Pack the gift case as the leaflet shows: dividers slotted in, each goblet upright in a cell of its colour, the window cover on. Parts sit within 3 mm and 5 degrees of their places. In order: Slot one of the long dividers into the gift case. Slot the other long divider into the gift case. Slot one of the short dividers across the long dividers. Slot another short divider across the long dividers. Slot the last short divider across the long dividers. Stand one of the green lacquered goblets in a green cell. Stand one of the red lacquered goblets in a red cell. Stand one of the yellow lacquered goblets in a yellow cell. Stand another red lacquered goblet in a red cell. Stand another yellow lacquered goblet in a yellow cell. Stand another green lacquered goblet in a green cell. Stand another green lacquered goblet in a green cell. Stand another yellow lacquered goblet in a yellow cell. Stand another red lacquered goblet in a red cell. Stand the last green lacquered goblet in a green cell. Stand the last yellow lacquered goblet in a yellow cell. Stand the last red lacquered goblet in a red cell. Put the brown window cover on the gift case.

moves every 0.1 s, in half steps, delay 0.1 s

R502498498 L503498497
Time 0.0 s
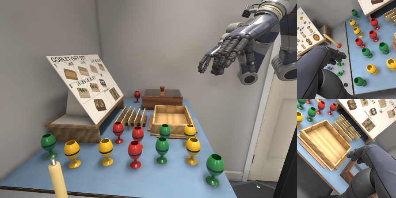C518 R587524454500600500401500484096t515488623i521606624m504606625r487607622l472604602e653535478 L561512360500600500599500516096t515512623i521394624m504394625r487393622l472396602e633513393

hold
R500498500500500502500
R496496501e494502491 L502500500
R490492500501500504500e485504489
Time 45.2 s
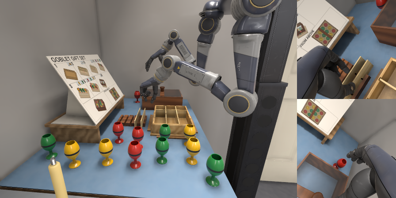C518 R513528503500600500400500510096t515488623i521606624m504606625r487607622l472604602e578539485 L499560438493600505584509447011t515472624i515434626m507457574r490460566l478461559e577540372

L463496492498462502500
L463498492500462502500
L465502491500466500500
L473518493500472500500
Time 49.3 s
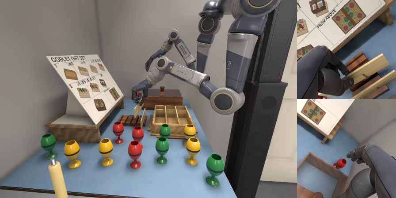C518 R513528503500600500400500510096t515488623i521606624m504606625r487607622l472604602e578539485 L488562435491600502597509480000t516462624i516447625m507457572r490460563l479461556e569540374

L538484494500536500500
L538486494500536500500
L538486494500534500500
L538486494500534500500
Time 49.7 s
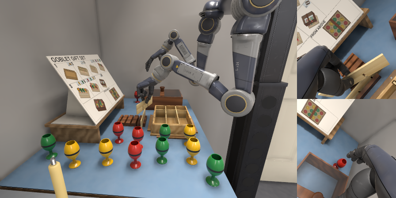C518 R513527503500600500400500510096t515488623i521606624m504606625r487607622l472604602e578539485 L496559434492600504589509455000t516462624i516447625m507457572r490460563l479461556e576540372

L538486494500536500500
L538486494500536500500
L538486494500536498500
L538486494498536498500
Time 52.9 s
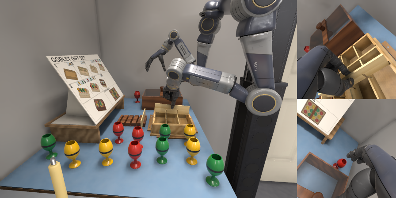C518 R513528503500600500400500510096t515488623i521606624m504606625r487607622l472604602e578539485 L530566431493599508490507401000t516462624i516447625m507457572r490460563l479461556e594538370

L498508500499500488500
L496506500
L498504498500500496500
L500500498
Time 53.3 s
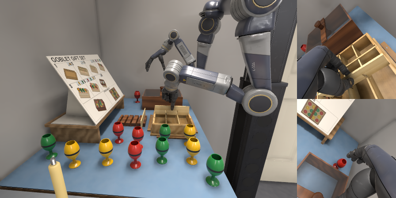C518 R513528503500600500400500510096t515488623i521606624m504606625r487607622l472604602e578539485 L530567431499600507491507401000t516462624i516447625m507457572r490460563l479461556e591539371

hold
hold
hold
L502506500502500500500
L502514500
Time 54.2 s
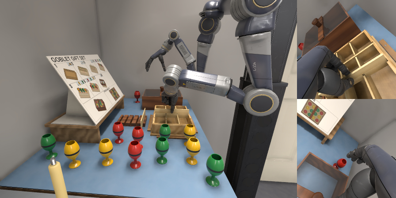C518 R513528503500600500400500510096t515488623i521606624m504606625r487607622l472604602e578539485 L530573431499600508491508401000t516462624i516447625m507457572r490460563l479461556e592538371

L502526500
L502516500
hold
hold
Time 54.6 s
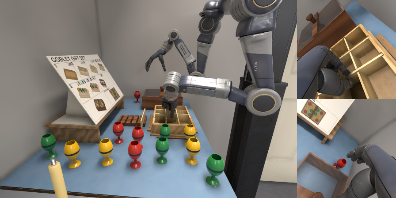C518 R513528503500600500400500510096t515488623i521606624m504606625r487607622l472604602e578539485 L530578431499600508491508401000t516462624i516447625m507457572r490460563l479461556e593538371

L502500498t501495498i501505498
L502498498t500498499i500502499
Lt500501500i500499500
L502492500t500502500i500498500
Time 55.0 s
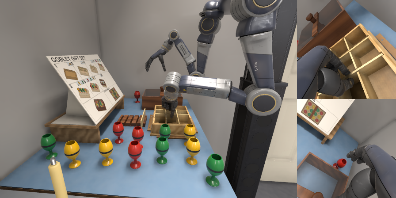C518 R513528503500600500400500510096t515488623i521606624m504606625r487607622l472604602e578539485 L530578431499600508491508401000t516462624i516447625m507457572r490460563l479461556e593538371

L502474500t500503500i499497500
L502454500t500504500i499496500
L498446500500496500500t500507500i499491500m500500501r500500502l500500501
L494448501500490500500i499492500m500500502l500500502
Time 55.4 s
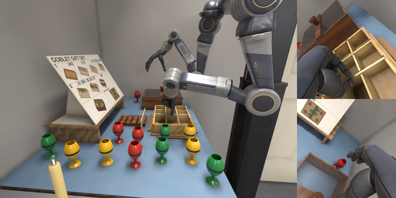C518 R513527503500600500400500510096t515488623i521606624m504606625r487607622l472604602e578539485 L530573431499600508491508401000t515465624i516443625m507457572r490460563l479461556e593538371

L484466500502480500500r500500502
L476484500502470500500i500497500l500500502
L472494503500464500500r500500501
L472496503500462500500m499500501
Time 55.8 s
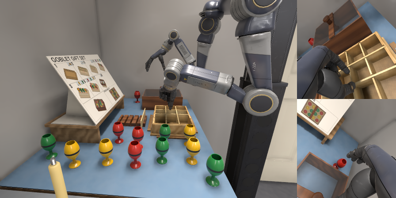C518 R513528503500600500400500510096t515488623i521606624m504606625r487607622l472604602e578539485 L526565431498600509505509401010t515471624i515436625m507457574r490460565l479461559e592538371

L472496503500462500500e511498507
L472496503500462500500
L470496501502462500500
L470498503502462500500
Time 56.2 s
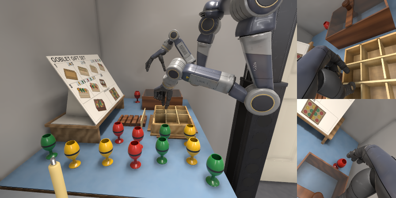C518 R513528503500600500400500510096t515488623i521606624m504606625r487607622l472604602e578539485 L520565432496600507534508406010t515471624i516435625m506457575r490460566l479461559e594538372

L470498503500462502500
L470496503500462502500
L470496501500462500500
L470496503500462500500
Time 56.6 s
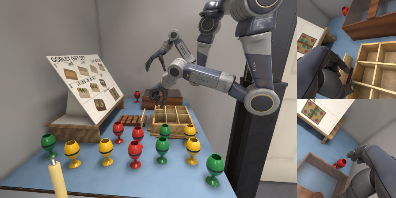C518 R513527503500600500400500510096t515488623i521606624m504606625r487607622l472604602e578539485 L513564433494600507559509420010t515471624i516435625m506457575r490460566l479461559e593538371

L472496503500462500500
L472496503500462500500
L470496503502462502500
L470498503502462502500
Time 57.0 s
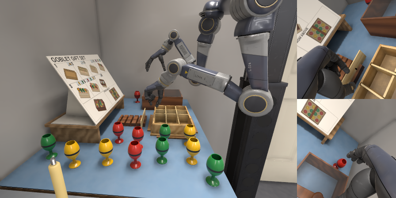C518 R513527503500600500400500510096t515488623i521606624m504606625r487607622l472604602e578539485 L506564433493600504579508440010t515471624i516435625m506457575r490460566l479461559e589539371

L470496503500462500500
L470496503500462500500
L470496503502462500500
L472498503502462500500
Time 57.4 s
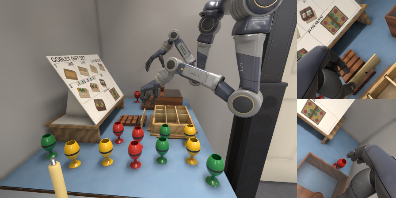C518 R513527503500600500400500510096t515488623i521606624m504606625r487607622l472604602e578539485 L499563434491600503593509464010t515471624i516435625m506457575r490460566l479461559e580540371

L476506500500468500500
L484518502500476500500
L492536501500486500500
L498546498
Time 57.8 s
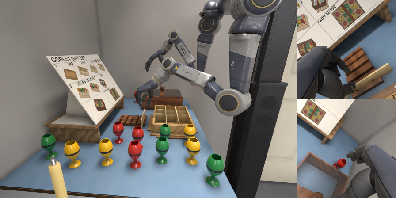C518 R513528503500600500400500510096t515488623i521606624m504606625r487607622l472604602e578539485 L493565435491600501599509487010t515471624i516435625m506457575r490460566l479461559e571540372

L502532498
hold
hold
hold
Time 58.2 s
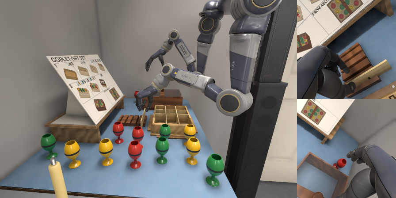C518 R513527503500600500400500510096t515488623i521606624m504606625r487607622l472604602e578539485 L493572434491600501599509490010t515471624i516435625m506457575r490460566l479461559e573540372

L500516500t500496500i500504500
L500532500500498500500
L502536500i500504500
L502528500t499497500i500504500
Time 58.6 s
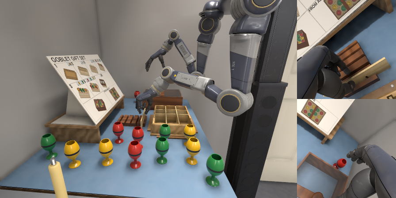C518 R513528503500600500400500510096t515488623i521606624m504606625r487607622l472604602e578539485 L492576435491600501599509490005t516468624i516438625m506457575r490460566l479461559e573540372

L502516498i500504500
Lt499497500i500504500
Lt500497500i500505500
Lt500497500i500505500
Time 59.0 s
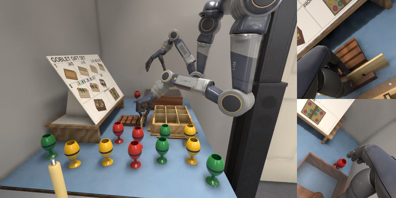C518 R513527503500600500400500510096t515488623i521606624m504606625r487607622l472604602e578539485 L492579435491600501599509490000t515465624i516443625m506457575r490460566l479461559e574540371

Lt501497500i501505500
Lt500496501i500504500
Lt500499500
Lt500495498i501507497m500500498r500499499l500500499
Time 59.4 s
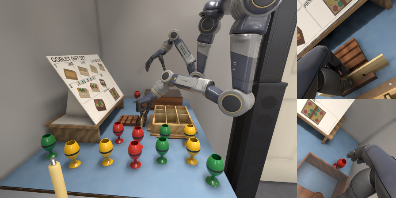C518 R513528503500600500400500510096t515488623i521606624m504606625r487607622l472604602e578539485 L492579435491600501599509490000t515462625i516446626m506457575r490460566l479461559e574540371

Lt502493497i502508497m501500497r500500498l500500498
Lt502491497i501506497r500500498
Li501504498
Lt500491497i500503498
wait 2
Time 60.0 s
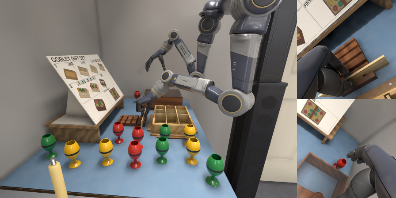C518 R513528503500600500400500510096t515488623i521606624m504606625r487607622l472604602e578539485 L492579434491600501599509491000t515464625i517450625m507457572r490460564l478461558e574540371

hold
L502498500
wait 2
L502482500
L502464500
L502446498500502500500
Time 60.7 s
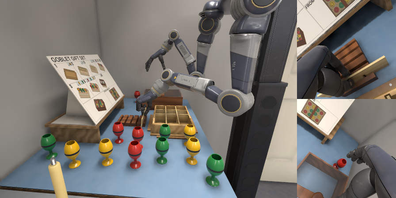C518 R513528503500600500400500510096t515488623i521606624m504606625r487607622l472604602e578539485 L492577435491600501599509491000t515464625i517450625m507457572r490460564l478461558e574540372

L504436496500506500500
L511440493500512500500
L517454490500518500500
L525470487500526498500
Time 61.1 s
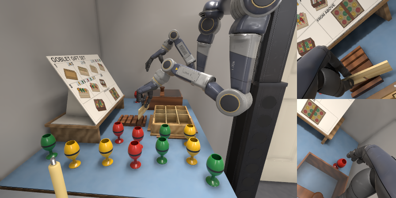C518 R513528503500600500400500510096t515488623i521606624m504606625r487607622l472604602e578539485 L494564434491600501598509484000t514464624i517450625m507457572r490460564l478461558e573540372

L529480485500532498500
L530484483500534500500
L530486483500536500500
L530486483500536500500
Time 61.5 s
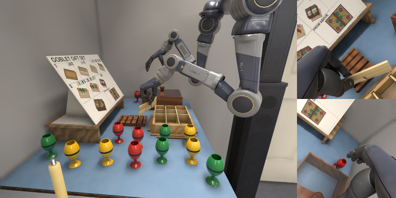C518 R513527503500600500400500510096t515488623i521606624m504606625r487607622l472604602e578539485 L500560431493600503592508461000t514464624i517450625m507457572r490460564l478461558e581540371

L531486485500536500500
L530486483500536500500
L530488483500536500500
L530486483500536500500
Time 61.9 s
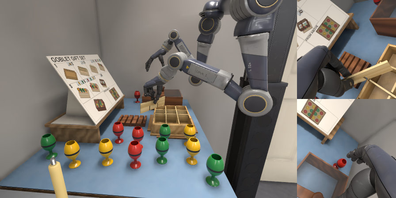C518 R513528503500600500400500510096t515488623i521606624m504606625r487607622l472604602e578539485 L506557427494600505578508438000t514464624i517450625m507457572r490460564l478461558e589539371

L531486485500536500500
L531486485498536500500
L530486483498536500500
L530486483500534498500
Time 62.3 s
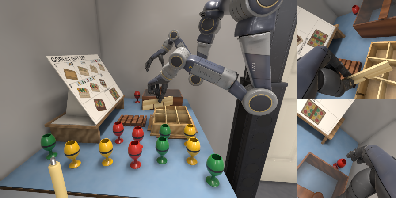C518 R513527503500600500400500510096t515488623i521606624m504606625r487607622l472604602e578539485 L513554424495600506558508419000t514464624i517450625m507457572r490460564l478461558e592538372

L530486483500534498500
L530488483500536500500
L531488485500536500500
L531486485498536500500
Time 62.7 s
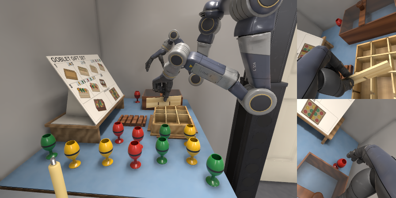C518 R513527503500600500400500510096t515488623i521606624m504606625r487607622l472604602e578539485 L519551421497600507535508407000t514464624i517450625m507457572r490460564l478461558e592539373

L528486483498534498500
L529488485500534498500
L529494485500532498500
L525512487500526500500
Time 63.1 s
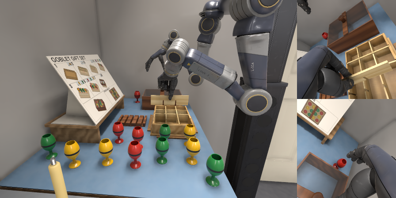C518 R513528503500600500400500510096t515488623i521606624m504606625r487607622l472604602e578539485 L525549418499600507510507401000t514464624i517450625m507457572r490460564l478461558e588539374

L517532490500520500500
L512548495500512498500
L506552497
L504534500
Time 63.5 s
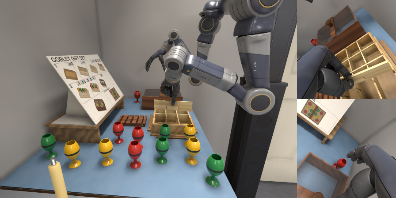C518 R513527503500600500400500510096t515488623i521606624m504606625r487607622l472604602e578539485 L528557416501600507497507400000t514464624i517450625m507457572r490460564l478461558e591539374

L502512500
hold
hold
L502506502498496504500
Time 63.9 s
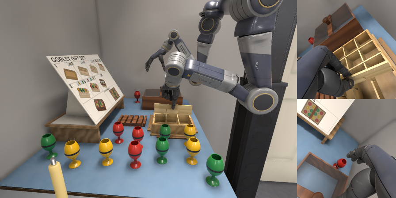C518 R513527503500600500400500510096t515488623i521606624m504606625r487607622l472604602e578539485 L528560416501600507497507400000t514464624i517450625m507457572r490460564l478461558e593538374

L504514504497492508500
L504516504497490508500
L504516504497490506500
L504516502498494504500
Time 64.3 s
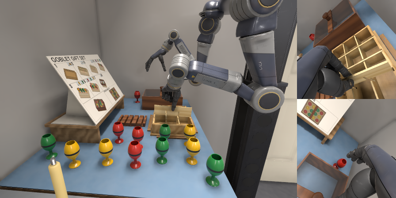C518 R513527503500600500400500510096t515488623i521606624m504606625r487607622l472604602e578539485 L529563417496600505503505400000t514464624i517450625m507457572r490460564l478461558e598537374

L502516500
L504512498
L504508498
L500508500499500494500
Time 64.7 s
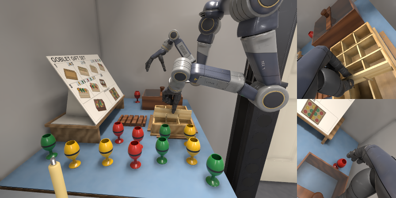C518 R513528503500600500400500510096t515488623i521606624m504606625r487607622l472604602e578539485 L529566417495600504504505400000t514464624i517450625m507457572r490460564l478461558e601536374

L496508500499500488500
L496506500499500490500
L498504498
hold
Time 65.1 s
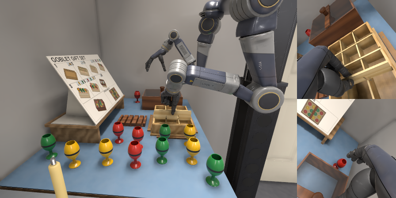C518 R513528503500600500400500510096t515488623i521606624m504606625r487607622l472604602e578539485 L528567417501600504505504400000t514464624i517450625m507457572r490460564l478461558e597537374

hold
hold
hold
L502504500
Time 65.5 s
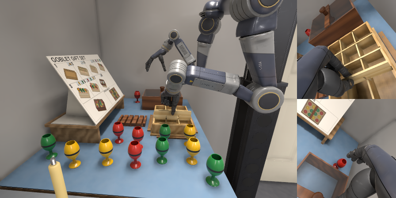C518 R513527503500600500400500510096t515488623i521606624m504606625r487607622l472604602e578539485 L528568417501600504505504400000t514464624i517450625m507457572r490460564l478461558e597537374

L502512502498500500500
L504524500
L504532500
L502536500
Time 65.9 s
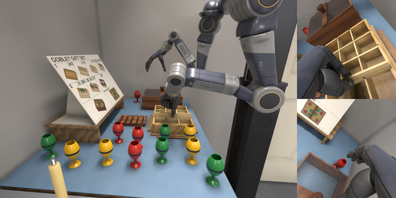C518 R513528503500600500400500510096t515488623i521606624m504606625r487607622l472604602e578539485 L529571417501600503505503400000t514464624i517450625m507457572r490460564l478461558e598537374

L502534500
L502524498
L502514498
L502506500
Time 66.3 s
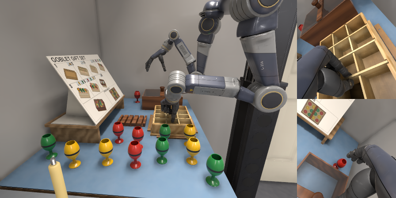C518 R513527503500600500400500510096t515488623i521606624m504606625r487607622l472604602e578539485 L528578417501600503505503400000t514464624i517450625m507457572r490460564l478461558e599536374

hold
hold
Lt501493498i501504499
L502498498t500498500i500501500
L502496498t500501500i500499500
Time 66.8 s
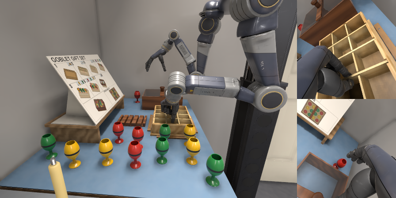C518 R513527503500600500400500510096t515488623i521606624m504606625r487607622l472604602e578539485 L529578417501600503505503400000t514464624i517450625m507457572r490460564l478461558e600536374

L502492500t500502500i499498501
L500476500t500503500i499497501
L498456498500498502500t500504500i499496501
L491436495500496502500t500511500i498486500m500500501r500500501l500500501
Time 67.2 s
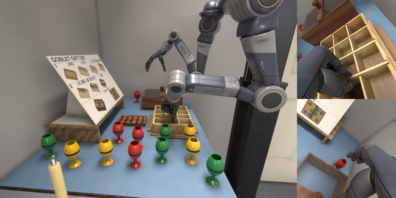C518 R513528503500600500400500510096t515488623i521606624m504606625r487607622l472604602e578539485 L528576417501600503505503400000t514467625i516447626m507457572r490460564l478461558e599537374

L485424491500494500500t501517500i499479500m500500502r500500502
L475422488500492500500t501523500i499474499l500500502
L466428485500488502500t501518499i500480499
L454436479500484502500t500508499m499500501l501500501
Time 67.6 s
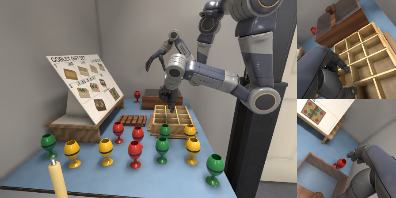C518 R513527503500600500400500510096t515488623i521606624m504606625r487607622l472604602e578539485 L525561416499600503509503400028t515484625i515426626m507457573r490460565l478461559e593538374

L443442476500480502500t500500499
L433450471500476504500t500498500
L426460467500474504500
L418470464501470506500
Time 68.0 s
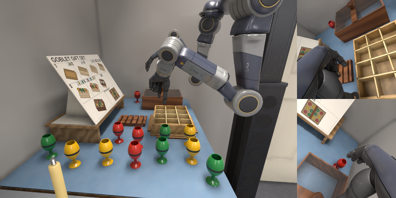C518 R513527503500600500400500510096t515488623i521606624m504606625r487607622l472604602e578539485 L512548410497600503524503403040t515491624i515415625m506457574r490460566l479461560e579540374

L412476463501468506500
L408482461501468506500
L405486459501466506500e444490484
L405488459499466506500
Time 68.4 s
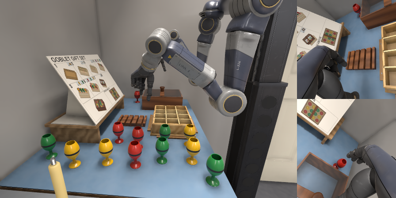C518 R513527503500600500400500510096t515488623i521606624m504606625r487607622l472604602e578539485 L493542402493600502545505411040t515491624i515415625m506457574r490460566l479461560e565539372

L407490459499466506500
L406488461501466506500
L406488461501466508500
L406488461499466508500
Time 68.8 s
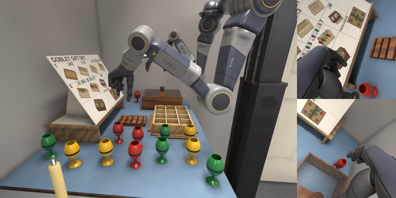C518 R513527503500600500400500510096t515488623i521606624m504606625r487607622l472604602e578539485 L471540393489599500566507426040t515491624i515415625m506457574r490460566l479461560e553536369

L406490461499466506500
L406490461499466506500
L406490463499466508500
L406492463501468508500
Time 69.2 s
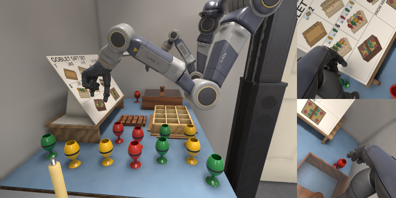C518 R513527503500600500400500510096t515488623i521606624m504606625r487607622l472604602e578539485 L450538385486599496583509445040t515491624i515415625m506457574r490460566l479461560e541531368

L408496463501468508500
L414506464499468506500
L423514470499472506500
L431524475499476506500
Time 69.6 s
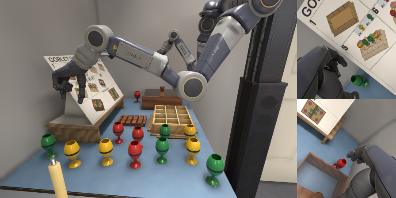C518 R513527503500600500400500510096t515488623i521606624m504606625r487607622l472604602e578539485 L430537376484598493593513467040t515491624i515416625m506457574r490460566l479461560e531524368

L439532476499478506500
L448544479498480504500
L456554482500484504500
L469566489500488504500
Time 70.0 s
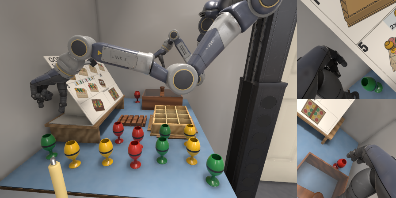C518 R513527503500600500400500510096t515488623i521606624m504606625r487607622l472604602e578539485 L415544370482598489597516483040t515491624i515415625m506457574r490460566l479461560e524519369

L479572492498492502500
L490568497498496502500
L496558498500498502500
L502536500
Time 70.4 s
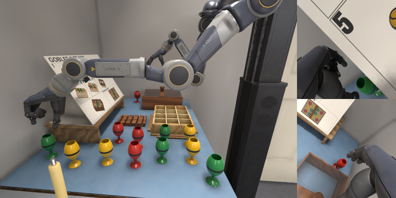C518 R513527503500600500400500510096t515488623i521606624m504606625r487607622l472604602e578539485 L409558368482598488598517489040t515491624i515415625m506457574r490460566l479461560e522516369

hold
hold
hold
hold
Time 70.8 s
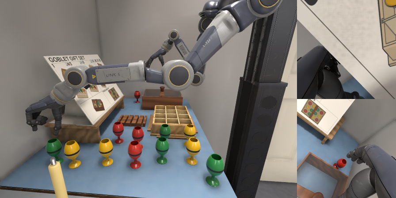C518 R513527503500600500400500510096t515488623i521606624m504606625r487607622l472604602e578539485 L409563368481598488598518490040t515491624i515415625m506457574r490460566l479461560e522517370

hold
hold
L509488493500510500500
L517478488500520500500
